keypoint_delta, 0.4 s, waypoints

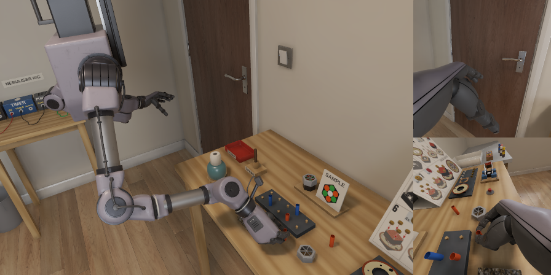R 161 714 627, 61 72 34, 26 22 -94, 0, tips 15 35 124, 21 55 126, 5 44 70, -11 40 62, -27 38 56. L -258 594 1394, 76 65 9, -22 38 -90, 96, tips 15 12 123, 26 -105 124, 5 -106 125, -16 -106 122, -40 -102 103. Base. Camera 753, -5 50 87, 99 10 0

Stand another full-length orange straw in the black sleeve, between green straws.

R499497501499499504501501495t501506498i500494498m500500495r500501497l500501497 L500500500 B500500500
